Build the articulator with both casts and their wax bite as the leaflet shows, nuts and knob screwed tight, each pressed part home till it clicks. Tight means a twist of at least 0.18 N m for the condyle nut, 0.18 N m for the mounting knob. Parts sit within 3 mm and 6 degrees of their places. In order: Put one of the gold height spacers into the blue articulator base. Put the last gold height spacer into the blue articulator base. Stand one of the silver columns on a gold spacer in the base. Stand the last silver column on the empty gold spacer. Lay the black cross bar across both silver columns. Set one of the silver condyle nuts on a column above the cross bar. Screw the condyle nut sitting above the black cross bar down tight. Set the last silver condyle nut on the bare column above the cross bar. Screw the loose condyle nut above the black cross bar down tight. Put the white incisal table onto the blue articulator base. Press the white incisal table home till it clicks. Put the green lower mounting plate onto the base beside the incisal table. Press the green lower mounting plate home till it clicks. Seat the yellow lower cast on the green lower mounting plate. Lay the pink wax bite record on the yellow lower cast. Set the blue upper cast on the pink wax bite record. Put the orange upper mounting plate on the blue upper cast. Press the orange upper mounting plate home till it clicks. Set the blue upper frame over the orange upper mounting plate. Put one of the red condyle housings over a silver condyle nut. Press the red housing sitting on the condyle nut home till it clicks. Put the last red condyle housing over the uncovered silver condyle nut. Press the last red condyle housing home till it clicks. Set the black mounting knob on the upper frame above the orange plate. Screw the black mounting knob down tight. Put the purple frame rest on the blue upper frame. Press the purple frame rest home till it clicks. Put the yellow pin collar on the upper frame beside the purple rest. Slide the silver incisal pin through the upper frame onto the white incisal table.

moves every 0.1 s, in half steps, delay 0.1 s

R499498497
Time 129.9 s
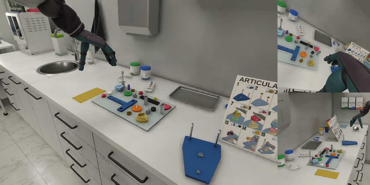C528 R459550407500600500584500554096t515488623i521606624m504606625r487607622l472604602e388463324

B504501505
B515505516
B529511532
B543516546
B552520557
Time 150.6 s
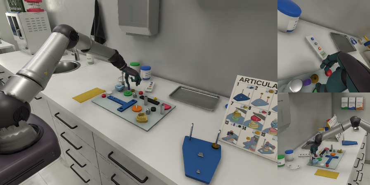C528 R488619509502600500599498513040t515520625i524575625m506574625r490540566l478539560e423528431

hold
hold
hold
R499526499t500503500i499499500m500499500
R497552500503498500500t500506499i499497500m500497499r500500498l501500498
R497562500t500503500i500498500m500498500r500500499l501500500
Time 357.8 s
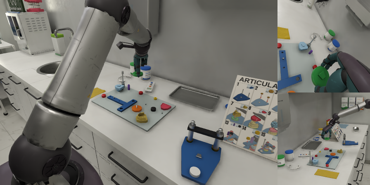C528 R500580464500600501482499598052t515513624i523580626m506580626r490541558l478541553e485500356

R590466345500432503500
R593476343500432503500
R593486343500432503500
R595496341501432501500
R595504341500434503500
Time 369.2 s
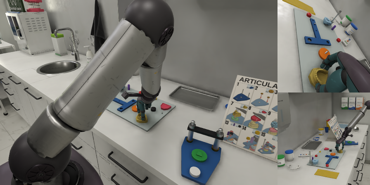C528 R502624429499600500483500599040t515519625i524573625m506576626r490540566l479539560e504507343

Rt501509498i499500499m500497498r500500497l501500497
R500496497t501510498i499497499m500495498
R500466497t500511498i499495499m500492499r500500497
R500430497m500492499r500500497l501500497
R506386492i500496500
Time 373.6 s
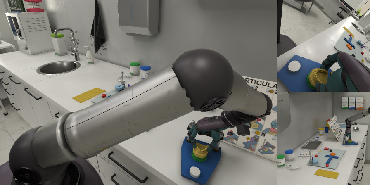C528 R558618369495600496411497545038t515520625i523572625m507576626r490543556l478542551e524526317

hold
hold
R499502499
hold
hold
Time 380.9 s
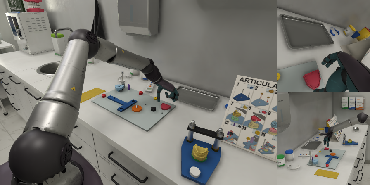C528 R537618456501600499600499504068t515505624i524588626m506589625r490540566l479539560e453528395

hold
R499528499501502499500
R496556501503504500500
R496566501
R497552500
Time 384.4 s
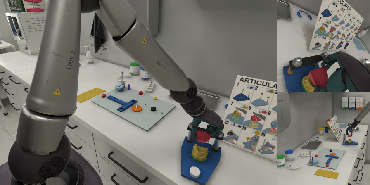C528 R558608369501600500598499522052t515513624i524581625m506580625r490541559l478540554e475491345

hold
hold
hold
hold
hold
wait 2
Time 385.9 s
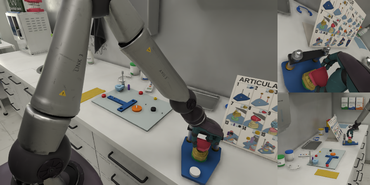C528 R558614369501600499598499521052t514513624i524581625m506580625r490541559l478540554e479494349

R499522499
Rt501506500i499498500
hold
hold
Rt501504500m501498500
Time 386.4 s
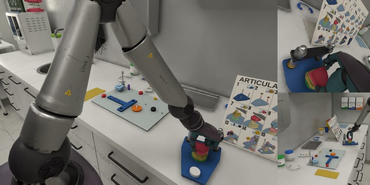C528 R558618369502600499598498520052t515513624i524581625m506580625r490541559l478540554e480495352

Rt500501500i500499500m500499500
Rt500499500i500501500m500501500
Rt500497500i500503500m500503500
Rt500495500i500505500m500505500
Rt500493500i500508500m500508500r500500502l500500502
Rt500495500i500505500m500506500
Ri500502500
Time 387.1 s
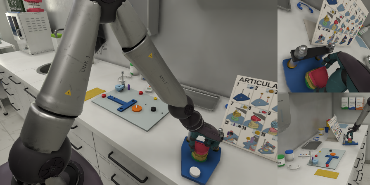C528 R558618369502600499598499520066t515507625i524588626m506587625r490541560l478540555e480495352

R500494497r500500502l500500502
R500472497
R499446499r500500502
R499418499r500500502l500500501
R499404499r500500502
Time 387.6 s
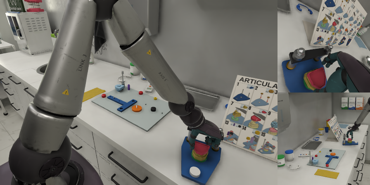C528 R558612369502600499598498520068t515505625i524589626m506588625r490541563l478540557e476492349

R499398499l501500501
R499404499r500499501
R499430499r500499501l501499501
hold
Rr500500501
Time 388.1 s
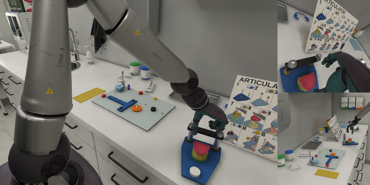C528 R558596369502600499598498520068t515505625i524589626m506588625r490540565l479540559e467487342

R501494499l500499501
hold
hold
B500501500
B500507500
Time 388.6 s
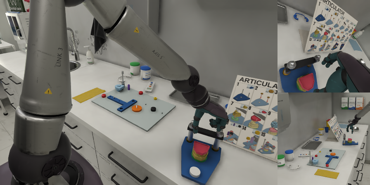C528 R558595369502600499598499520068t515505625i524589626m506588625r490540566l478539560e466487342

B500517500
B500530499
R494498502500500500500 B500542499
B500552499
B500560499
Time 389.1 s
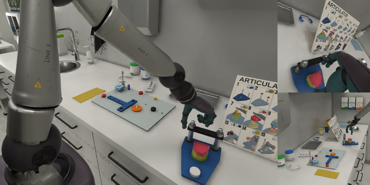C528 R548595377501600499598499520068t515505625i524589626m506588625r490540566l478539560e458487348

B500565499
B499567499
B499567499
R497498497 B500564498
B500559498
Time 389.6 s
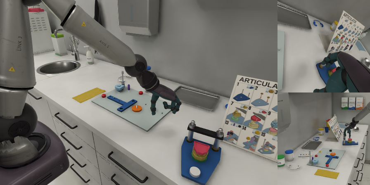C528 R521595398501600499598499519068t515505625i524589626m506588625r490540566l478539560e432487369

B500551499
B500542500
B500531500
B500519499
hold
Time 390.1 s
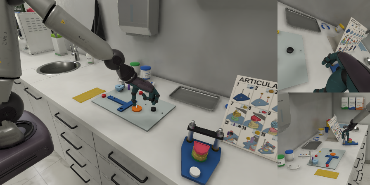C528 R504595412502600499598499519068t515505625i524589626m506588625r490540566l478539560e413487385

hold
hold
hold
hold
hold
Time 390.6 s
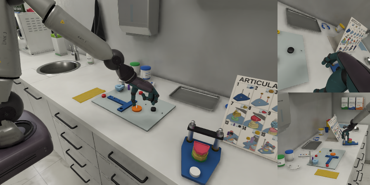C528 R504595412501600499598499519068t515505625i524589626m506588625r490540566l478539560e411487386

hold
hold
R492480515501488499500
R484464536503472497500
R471460567504452496500
R460470593506434495500
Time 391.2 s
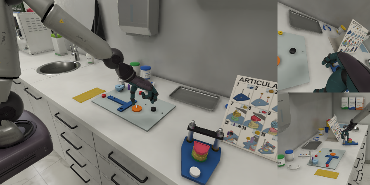C528 R502593416502600500596498526068t515505625i524589626m506588625r490540566l478539560e411485381

R453486612506422495500
R450496621507416493500
R448500625506416492500
R448504625508414490500
R448506628508414488500
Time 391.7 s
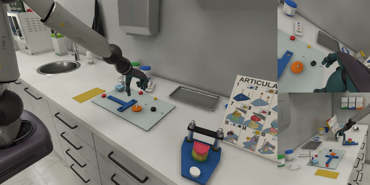C528 R493591437505600504571494570068t515505625i524589626m506588625r490540566l478539560e421487369

R448510628508414488500
R450512626508416488500
R448514625506416486500
R448518625505416485500
R448522625504414483500
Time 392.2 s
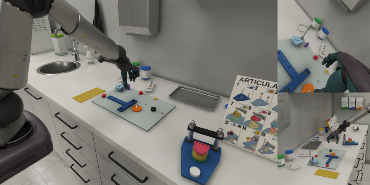C528 R484593462509599511521487597068t515505625i524589626m506588625r490540566l478539560e442498366

R447526623502414485500
R449530622501416483500
R449534622501416480500
R449538619501418480500
R449542619500418479500
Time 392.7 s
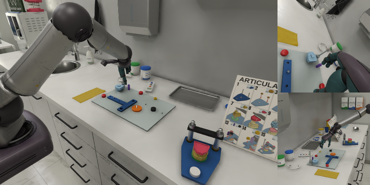C528 R474599487512598518464488592068t515505625i524589626m506588625r490540566l478539560e459515379

R450546615498418477500
R452554611498420477500
R457558598498426477500
R470546568499448484500
R481526536499470490500
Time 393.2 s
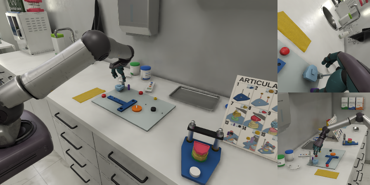C528 R465608509515596524421498561068t515505625i524589626m506588625r490540566l478539560e462534402

hold
hold
hold
hold
R501520499
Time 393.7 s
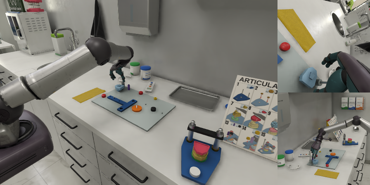C528 R464611512516596525416500554068t515505625i524589626m506588625r490540566l478539560e461536404

R503542500
R501564499
R501568499
R500560497
R500544497
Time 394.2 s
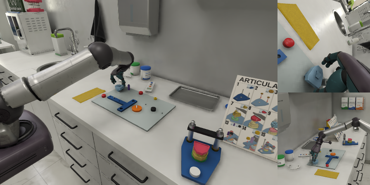C528 R464620512516596525416500554068t515505625i524589626m506588625r490540566l478539560e462541405

R500526497
hold
hold
Rt500505500i500495500m500494500
R499498499t500511500i500489500m500488500
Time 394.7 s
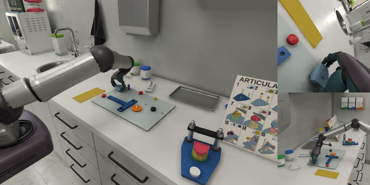C528 R464624512516596525416500554068t515505625i524588626m506588625r490540566l478539560e463544406

Rt500511500i500489500
Rt500501500i500501500m500500499r500500499l500501499
Rt501503500i499502500m500502499r500500497l501500497
Rt501504500l501501497
R500494497t501508499i500495499m500495499r500500497
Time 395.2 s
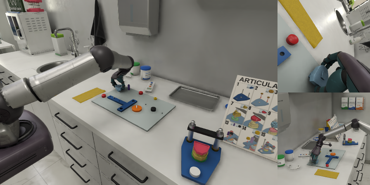C528 R464624512516596525416500554054t515513625i523583626m506583625r490540564l479539557e463544406

R500468497t500507499r500500497l501501497
R500438497t500507499i500494500m500494500
R499410499t500508499r500500497l500500498
R497402497t500509499r500500497l500500498
R499424499l500500498
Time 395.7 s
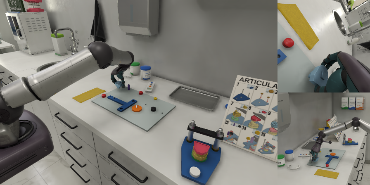C528 R464616512516596525416500554052t515513624i524581626m506580625r490540560l479540554e462540405

R499454499m500495499r500501497l500501498
hold
hold
R500496497r500501499l500501499
hold
hold
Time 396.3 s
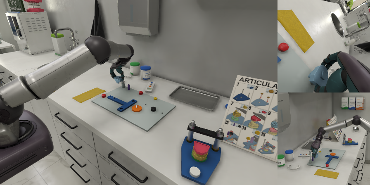C528 R464608512516596525416500554052t515514624i524581626m506580625r490542557l478542551e461535404

Rr499501499
hold
R502498496
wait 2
B500497500
B500487500
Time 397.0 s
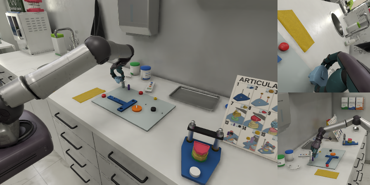C528 R465608512516596525416500554052t515514624i524581626m506580625r490542556l478542551e461535404

B500474501
B500460501
B500449501
R500496497501500501500 B500440501
B500436501
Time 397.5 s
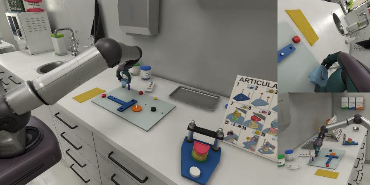C528 R481608498516596525416500554052t515514624i524581626m506580625r490542556l478542551e477535390

B500435501
B500437502
B500442502
B500451501
B500461500
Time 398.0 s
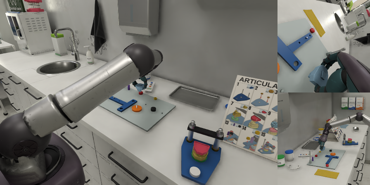C528 R505608479515596525415499553052t515514624i524581626m506580625r490542556l478542551e501536371

B500474500
B500488501
hold
hold
hold
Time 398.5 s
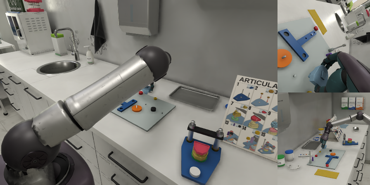C528 R509608475515596525415499553052t515514624i524581626m506580625r490542556l478542551e507536367

hold
R502498496
hold
hold
hold
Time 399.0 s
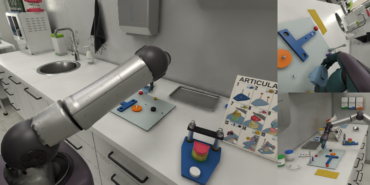C528 R509608475515596525415499553052t515514624i524581626m506580625r490542556l478542551e507536367

B500497500
B500486500
B500471499
B500457499
B501453499
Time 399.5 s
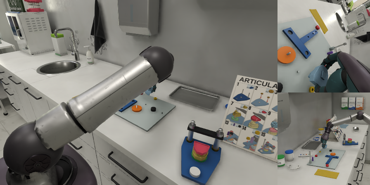C528 R515608470515596525415500553052t515514624i524581626m506580625r490542556l478542551e511536364

B501459499
B500475499
hold
hold
hold
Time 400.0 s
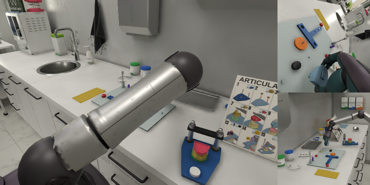C528 R527608461515596525415499553052t515514624i524581626m506580625r490542556l478542551e524536353

hold
hold
hold
hold
hold
